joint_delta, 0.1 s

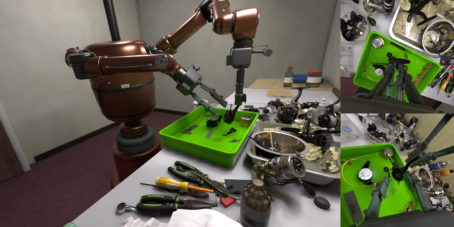R joints 99 -10 -71 53 -106 41 -51, 478 502 127, 20 72 -67, 62 44 65, 57. L joints -16 126 7 102 123 -64 75, 501 580 155, 3 -3 -100, 91 -42 4, 10. Torso joints 278. Camera 1103 340 329, -94 -5 -33, -2 100 -8

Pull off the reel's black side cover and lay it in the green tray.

R443519489523485410437500 L501500500500500499500490
